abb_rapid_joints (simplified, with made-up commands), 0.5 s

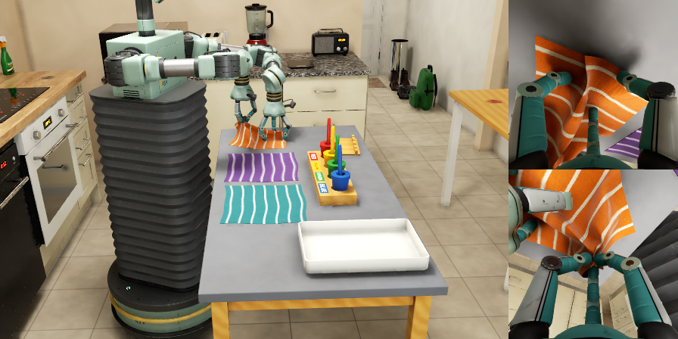R joints 93 -11 -99 99 -118 96 58, 339 152 80, 0 0 -100, -93 -38 0, 3, tips 0 -11 143, 7 4 142, -7 4 142. L joints 77 40 -89 109 -135 103 29, 462 181 15, 0 0 -100, 99 -14 0, 75, tips 0 47 147, 38 -22 146, -39 -23 146. Torso joints 386. Base. Camera 1113 -1667 739, -34 85 -41, 93 36 -3
T_ROB_R: MoveAbsJ [92.9,-10.7,-98.8,98.5,-118.0,96.1,57.6], v10, fine, tool0;
T_ROB_R: g_MoveTo 2.5;
T_ROB_R: Set_thumb [0.0,-11.3,143.3];
T_ROB_R: Set_index [6.8,4.3,141.6];
T_ROB_R: Set_middle [-7.4,4.2,141.6];
T_ROB_L: MoveAbsJ [76.6,40.0,-89.4,108.8,-134.9,103.2,28.7], v10, fine, tool0;
T_ROB_L: g_MoveTo 75.3;
T_ROB_L: Set_thumb [0.0,47.2,146.6];
T_ROB_L: Set_index [38.4,-22.4,146.4];
T_ROB_L: Set_middle [-39.3,-22.6,146.4];
Set_torso [386.4];
Set_base [0.0,0.0,0.0];

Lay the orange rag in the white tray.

T_ROB_R: g_MoveTo 20.9;
T_ROB_R: Set_thumb [0.0,11.5,128.3];
T_ROB_R: Set_index [-19.1,-10.8,118.7];
T_ROB_R: Set_middle [19.5,-10.9,118.6];
T_ROB_L: MoveAbsJ [76.5,40.0,-89.4,108.8,-134.9,103.2,28.7], v10, fine, tool0;
T_ROB_L: g_MoveTo 44.0;
T_ROB_L: Set_thumb [0.0,32.0,144.1];
T_ROB_L: Set_index [20.4,-11.7,141.8];
T_ROB_L: Set_middle [-21.2,-12.0,141.8];
Set_base [-0.1,0.1,0.0];
